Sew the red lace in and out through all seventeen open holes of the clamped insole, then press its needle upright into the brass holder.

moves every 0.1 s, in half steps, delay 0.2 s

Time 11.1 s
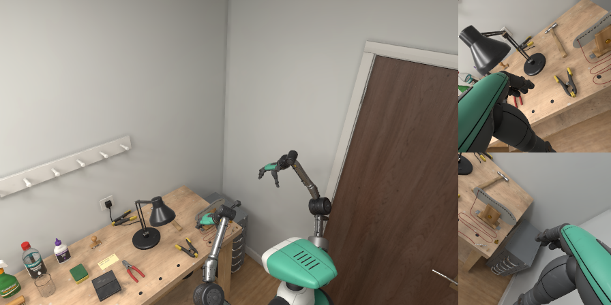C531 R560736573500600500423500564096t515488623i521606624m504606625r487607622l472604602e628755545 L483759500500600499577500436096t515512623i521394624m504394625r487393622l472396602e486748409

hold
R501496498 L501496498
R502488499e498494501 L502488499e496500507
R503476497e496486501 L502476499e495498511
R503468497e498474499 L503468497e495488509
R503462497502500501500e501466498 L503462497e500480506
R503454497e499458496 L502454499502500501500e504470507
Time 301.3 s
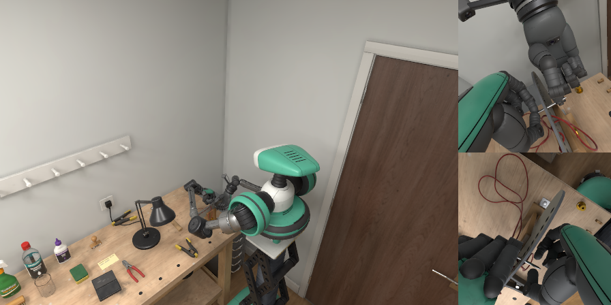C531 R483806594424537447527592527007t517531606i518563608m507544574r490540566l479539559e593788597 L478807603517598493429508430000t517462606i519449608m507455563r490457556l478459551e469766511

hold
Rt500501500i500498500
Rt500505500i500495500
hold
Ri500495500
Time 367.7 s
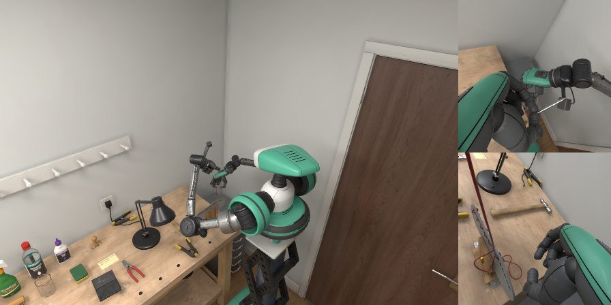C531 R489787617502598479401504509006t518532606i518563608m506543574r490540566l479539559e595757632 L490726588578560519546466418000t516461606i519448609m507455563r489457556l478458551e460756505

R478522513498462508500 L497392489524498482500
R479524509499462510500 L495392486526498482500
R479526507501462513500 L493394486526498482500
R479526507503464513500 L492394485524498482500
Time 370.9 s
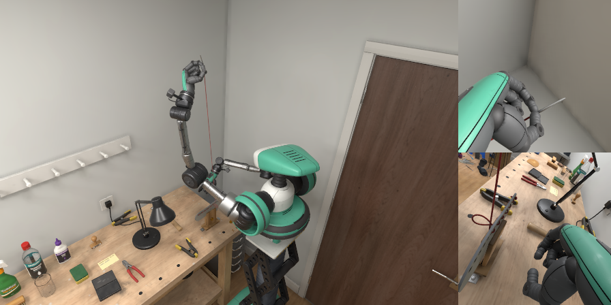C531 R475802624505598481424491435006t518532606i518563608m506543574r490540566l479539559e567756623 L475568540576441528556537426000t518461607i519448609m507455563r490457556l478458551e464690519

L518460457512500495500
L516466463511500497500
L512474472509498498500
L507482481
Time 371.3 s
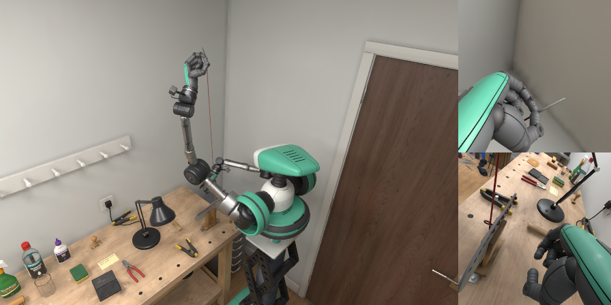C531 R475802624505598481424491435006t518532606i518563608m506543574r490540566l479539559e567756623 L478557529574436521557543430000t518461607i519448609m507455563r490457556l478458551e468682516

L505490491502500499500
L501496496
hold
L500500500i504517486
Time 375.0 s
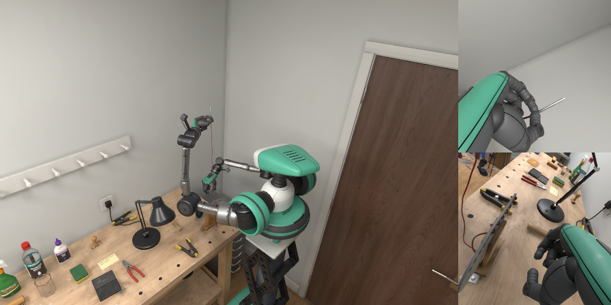C531 R475802624505598481424491435006t518532606i518563608m506543574r490540566l479539559e567756623 L481646577582485555552480417000t518461607i519448608m507455563r490457556l478458551e456732517

L525606521462496496500
L524608517464496494500e505542481
L523608515464496494500e507540483
L519608513464496494500
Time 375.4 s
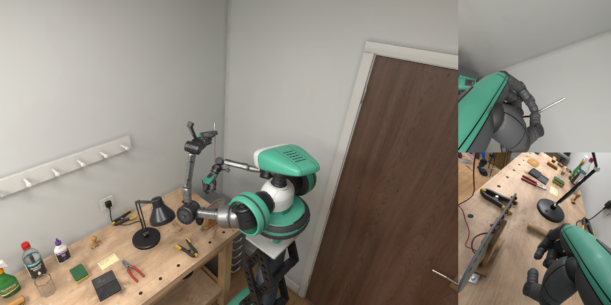C531 R475802624505598481424491435006t518532606i518563608m506543574r490540566l479539559e567756623 L487671582579499561554455429000t518461607i519448608m507455563r490457556l478458551e456743511

L515608512464496494500
L514610508466496495500
L514610502466496495500
L513610497467496493500
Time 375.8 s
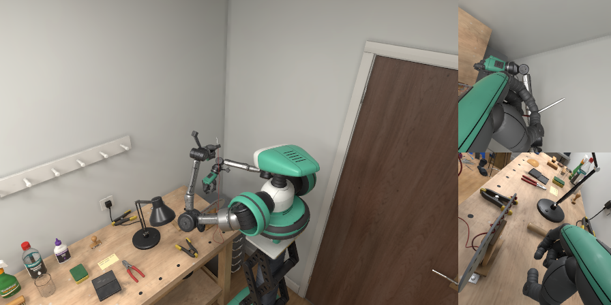C531 R475802624505598481424491435006t518532606i518563608m506543574r490540566l479539559e567756623 L490695585578510562553437444000t518461607i519448608m507455563r490457556l478458551e458751506

L514610493469496494500
L516612494469496492500
L516612494469496492500
L516612494471496492500e524540465
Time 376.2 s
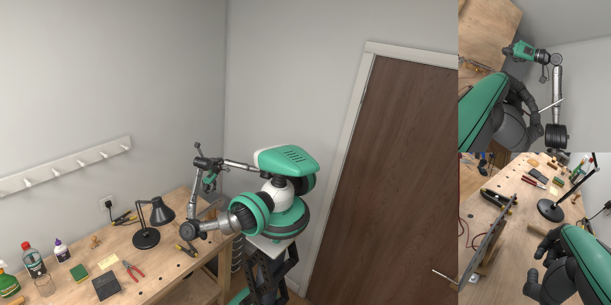C531 R475802624505598481424491435006t518532606i518563608m506543574r490540566l479539559e567756623 L493715584577519561551424459000t518461607i519448608m507455563r490457556l478458551e460758500

L514612493471496492500
L514612493471496492500
L516612496473496491500
R504502493500498500500 L517610498475492491500
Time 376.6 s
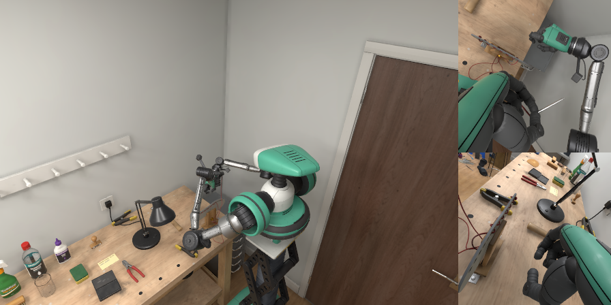C531 R475802624505598481424491435006t518532606i518563608m506543574r490540566l479539559e567756623 L496742582576527559546414480000t518461607i519448608m507455563r490457556l478458551e466768490

R507504483500496500500 L518610503477486492500
R512508472500494500500 L521610508480478490500
R516512463500494500500 L524608513484472490500t500485491
R520514456500492500500 L522606516484468491500
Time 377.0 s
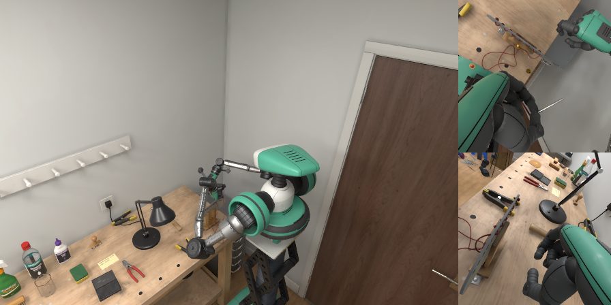C531 R476803622505598481426491434006t518532606i518563608m506543574r490540566l479539559e568757623 L499763582574531560542409496000t518461607i519448608m507455563r490457556l478458551e470772484

R521512452500492500500e526514503 L522606516484468491500
R522512458500494500500 L522604518484468491500
R520508466500494500500 L520600518486472492500
R516504478 L512586516489478495500
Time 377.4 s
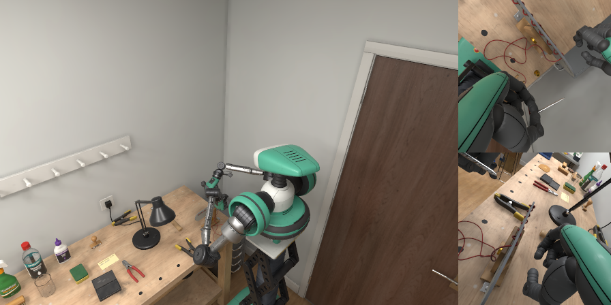C531 R480806613506598482429491430006t518532606i518563608m506543574r490540566l479539559e573760623 L504785586562534571534407515000t518461607i519448608m507455563r490457556l478458551e478779479

R512500487 L505570514491484495500
R506500493 L499550510494490498500
R503500497 L496534507
L495520505
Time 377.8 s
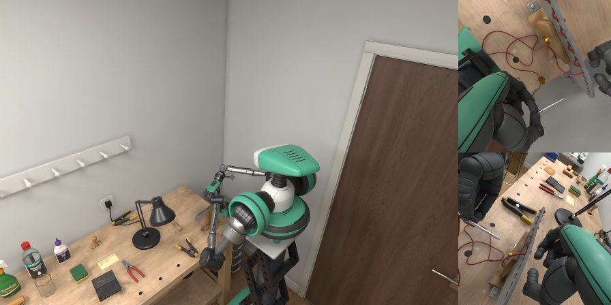C531 R483807608506598482431491429006t518532606i518563608m506543574r490540566l479539559e577762624 L506803590553537577526407527000t518461607i519448608m507455563r490457556l478458551e486784479

L497510503
hold
hold
hold
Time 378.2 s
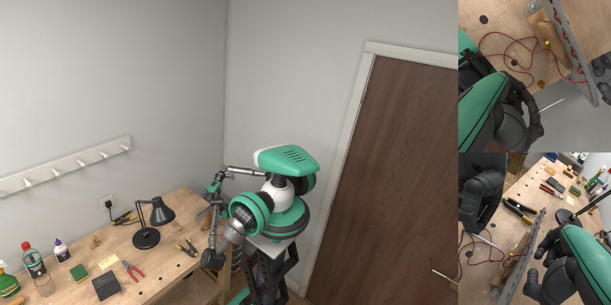C531 R483807608506598482430491429006t518532606i518563608m506543574r490540566l479539559e577762624 L505806591552537577527407527000t518461607i519448608m507455563r490457556l478458551e486785479

hold
hold
L497498503
R498500499 L492498506
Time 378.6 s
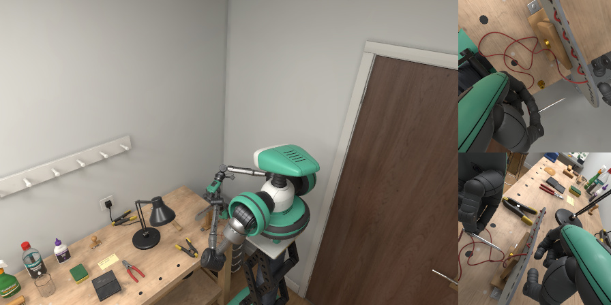C531 R483807608506598482430491429006t518532606i518563608m506543574r490540566l479539559e577762624 L505806591552537577527407527000t518461607i519448608m507455563r490457556l478458551e486785479

L487498511502498501500
L483498516503498503500
L480498521503498503500
R500500500 L478500521
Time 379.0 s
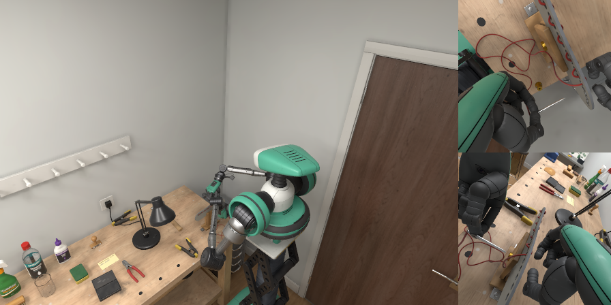C531 R483807608506598482430491429006t518532606i518563608m506543574r490540566l479539559e577762624 L503806592551537577527407526000t518461607i519448608m507455563r490457556l478458551e486785480

L481498518
L484500514
L486498513
L486498515
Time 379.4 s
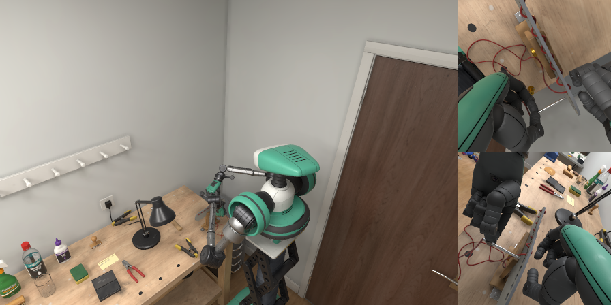C531 R483807608506598482430491429006t518532606i518563608m506543574r490540566l479539559e577762624 L498806597551537578528407526000t518461607i519448608m507455563r490457556l478458551e485784484

L483500516
L480500520i505518484
L480498520
L486500515
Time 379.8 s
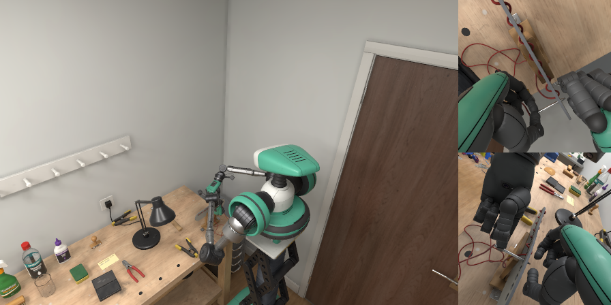C531 R483807608506598482430491429006t518532606i518563608m506543574r490540566l479539559e577762624 L495806600551537578528407525000t518461607i519448608m507455563r490457556l478458551e484784486

L489500509
hold
L498500501t502483489i504516488
hold
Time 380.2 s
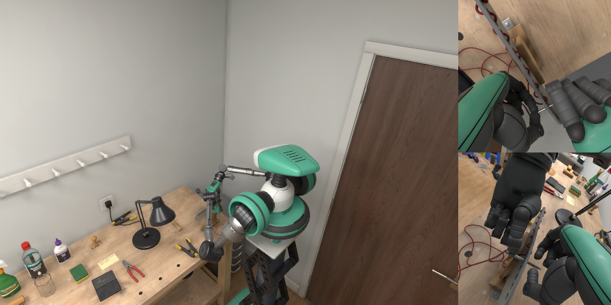C531 R483807608506598482430491429006t518532606i518563608m506543574r490540566l479539559e577762624 L492806603551537578528407525000t518461607i519448608m507455563r490457556l478458551e484784490

hold
hold
hold
hold
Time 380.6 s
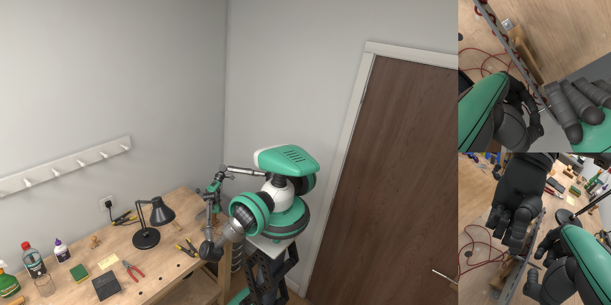C531 R483807608506598482430491429006t518532606i518563608m506543574r490540566l479539559e577762624 L492806603550537578528407525000t518461607i519448608m507455563r490457556l478458551e484784490

Rt500504500i501496500
Ri501495500
Rt500504500i501495500
Ri500495500
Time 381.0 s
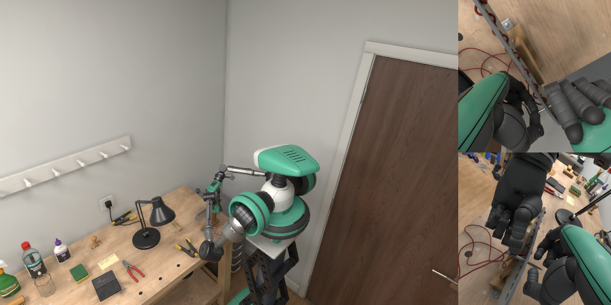C531 R483807608506598482430491429002t518535606i518560608m506543574r490540566l479539559e577762624 L492806603550537578528407525000t518461607i519448608m507455563r490457556l478458551e484784490

Ri500495500
Rt500501500i500495500
Rt500502500i501495500
Rt500503500
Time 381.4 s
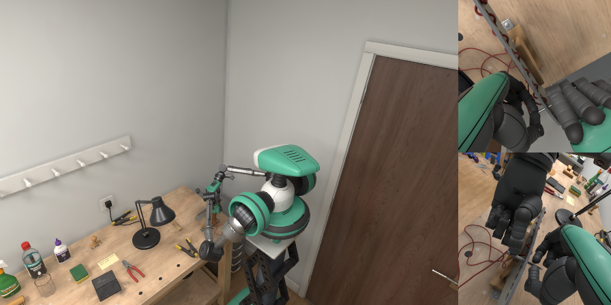C531 R483807608506598482430491429000t518537606i519554608m506543574r490540566l479539559e577762624 L492806603550537578528407526000t518461607i519448608m507455563r490457556l478458551e484784490

Rt501503497i501496497r500500499
Rt501509494i502491493m500500497r500500497l500500498
Rt502514490i503486489l501500497
Rt502513492i503488491m500500497r500500497
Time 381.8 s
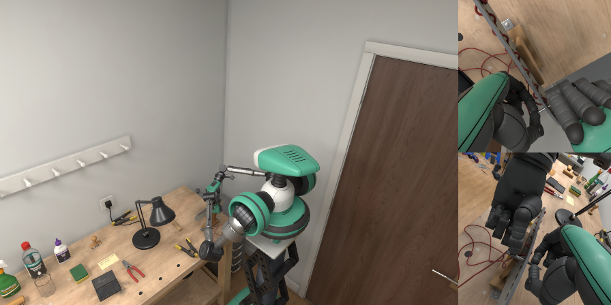C531 R483807608506598482430491429000t518538606i519552608m506543574r490540566l479539559e577762624 L492806603550537578528407526000t518461607i519448608m507455563r490457556l478458551e484784490

Rt502515492i503486491m500500497r500500497l501501497
Rt502515491i503486490m500500497r500500497
Rm500500497r500500497l500500498 Lt502487491i503512490m500500501r500500501l500500501
Ri503485490m500500497r500500497l500500498 Lt501497498i501501496m500500502r501503503
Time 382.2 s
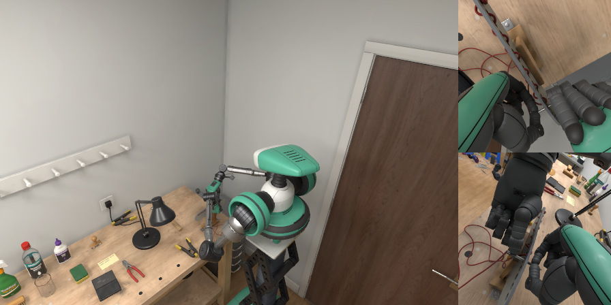C531 R483807608506598482430491429000t518539606i519551607m506544569r490540561l479540555e577762624 L492806603550537578528407526000t518461607i519448608m507455563r490457556l478458551e484784490

Lt500506500i499491499m500503508r500502506l501502504
Rm500500497r500501498l500501498 Lt500508501i499490500m499501509r500502508l501502507
Lt499509501i498490501m499501507
Lt499504500i499496500m500500502r500500504
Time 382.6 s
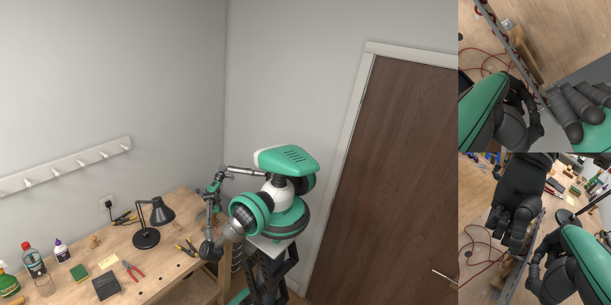C531 R483807608506598482430491429000t518538606i519551608m506544566r490540558l479540553e577762624 L492806603550537578528407525001t518465606i519441607m506457570r490460562l478460556e484784490

Ri503486489m500501498r500501499l500501499 Lt500501500i500499500m500500502
Li500501500l501500501
hold
Rr499501499
L500496494
L497494489
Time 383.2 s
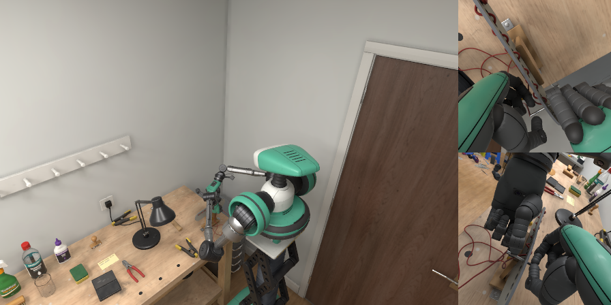C531 R483807608506598482430491429000t518538606i519551608m506545563r490542557l478542551e577762624 L492806603550537578528407526007t518469607i518437608m506457574r490460566l479461559e484784490

R495500503 L493490481501502502500
R492500508 L488486474501508504500
R486498515498502499500 L485480471500516508500
R480496521499506502500 L481478472499522512500
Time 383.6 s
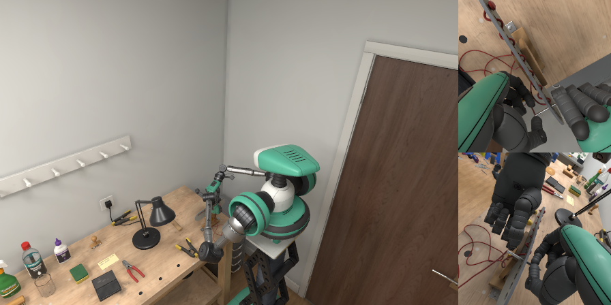C531 R482807609506598482430491429000t518539606i519551608m506545563r490542556l478542551e576762624 L491804600551537578529408525007t518469607i518437608m506457574r490460566l479461559e483783488

R479492523499512502500 L480476474501526513500
R484488522499520502500 L480476476501530513500
R491486518501526502500 L480474476503534511500
R496482515503532505500 L480472476504536509500
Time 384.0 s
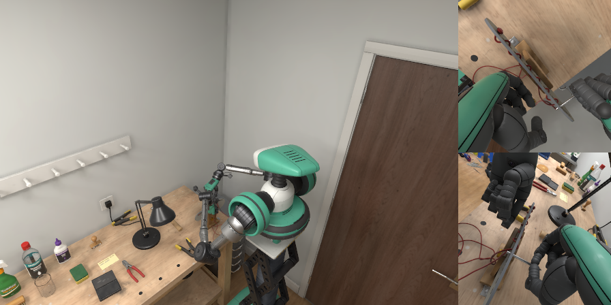C531 R478806613504598480425490435000t518538606i519551608m506545563r490542556l478542551e574761623 L487800593561542567542411518007t518469607i518437608m506457574r490460566l479461559e477779484

R498478514502534507500 L482474476504538507500
R501480513502536509500 L480474476506538508500
R503480511501538511500 L479476480506536508500
R503480511501538511500 L478476482506536508500
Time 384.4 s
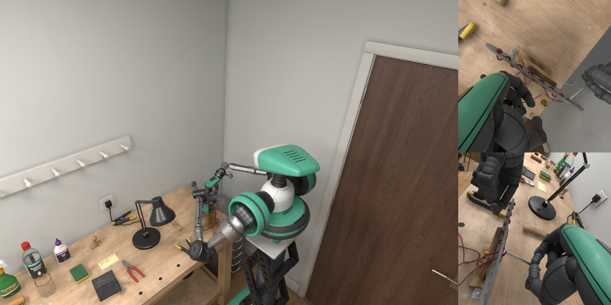C531 R477802617495598482412487454000t518538606i519551608m506545563r490542556l478542551e582762625 L484794587574544551550413503007t518469607i518437608m506457574r490460566l479461559e472774482

R503478511501536511500 L478476488508536510500
R501480511501536511500 L474476495507534512500
R502482507499536510500 L470478502507532514500
R501480504500536508500e532500503 L469478508506532516500
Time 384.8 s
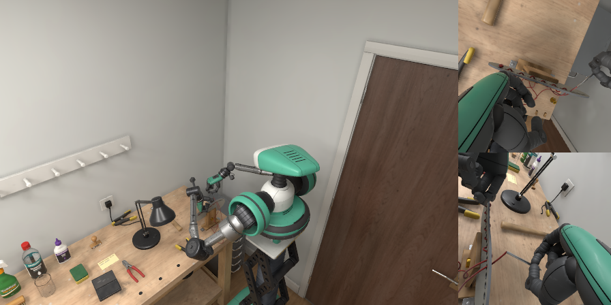C531 R477798619483598486404481479000t518538606i519551608m506545563r490542556l478542551e591764627 L479790584581548533555418485007t518469607i518437608m506457574r490460566l479461559e468770483

R502480501498536506500 L468478512505532518500
R501478496497536505500 L469478516504530522500
R502478494495536503500 L469480516503528526500
R502478492496536501500 L471478517503526528500
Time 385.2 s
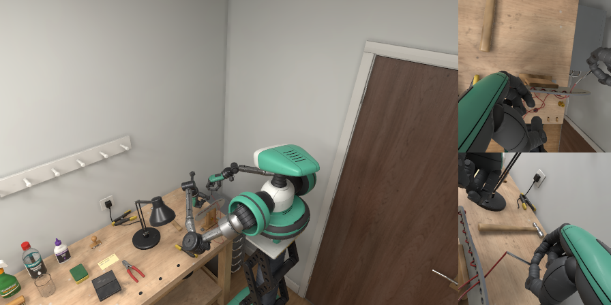C531 R477794620476597490403476501000t518538606i519551608m506545563r490542556l478542551e596764627 L473786585581556518559424471007t518469607i518437608m506457574r490460566l479461559e465767488

R501478490494536498500 L474482518501526527500
R501478490494536498500 L478486521500526529500
R498478491495536497500 L483492524498526529500
R498480491495536495500 L490498530498524529500
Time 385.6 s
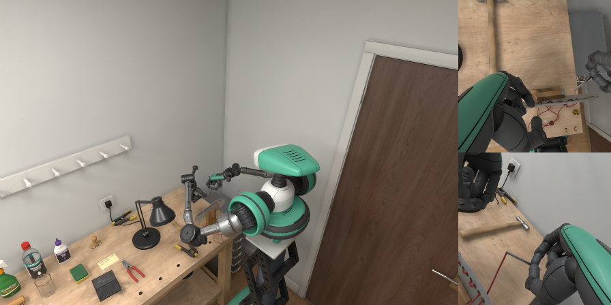C531 R477789618473596493408476530000t518538606i519551608m506545563r490542556l478542551e596768624 L466783589569572502566439456007t518469607i518437608m506457574r490460566l479461559e461760497

R497484489495536495500 L495504534498526529500
R493486488495534497500 L500508537499526527500
R490492485497534497500 L501510535498524522500
R487494486499532498500 L500510529499522518500
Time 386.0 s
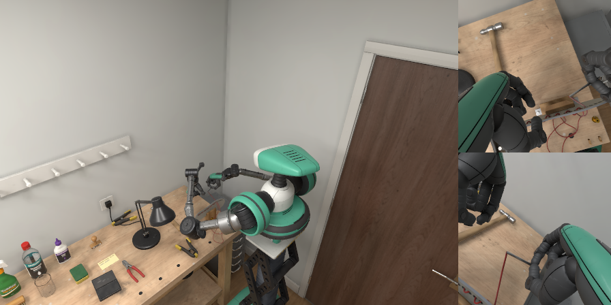C531 R477785616474597496418481553000t518538606i519551608m506545563r490542556l478542551e589771620 L464784595553584490567451444007t518469607i518437608m506457574r490460566l479461559e460757505

R489498487499526498500 L501506521501516513500
R492500490500518500500 L500504515500510508500
R496500493500510500500
R499500498
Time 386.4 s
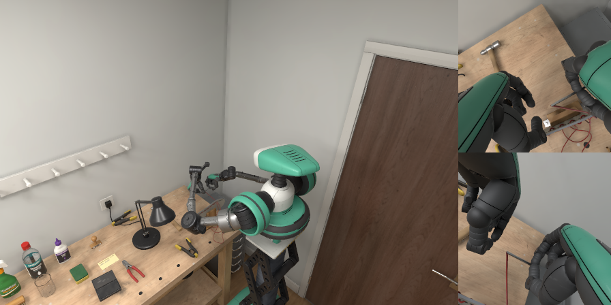C531 R475785614475597499428482567000t518538606i519551608m506545563r490542556l478542551e583773617 L464785600543589484565457437007t518469607i518437608m506457574r490460566l479461559e461755509

L500498500502500501500
hold
hold
hold
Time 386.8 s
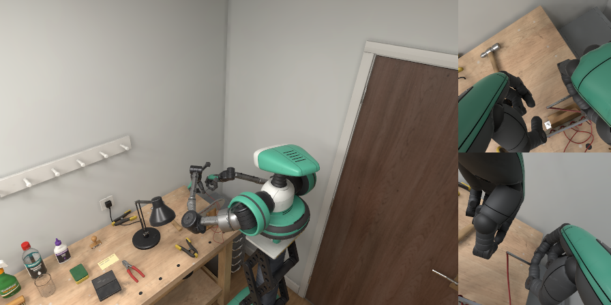C531 R474785613475597500430482569000t518538606i519551608m506545563r490542556l478542551e582773616 L464786600542589483564458436007t518469607i518437608m506457574r490460566l479461559e461755510

hold
L504500501
L509500506498500499500
L515498512
L520498518498500501500
L521498520
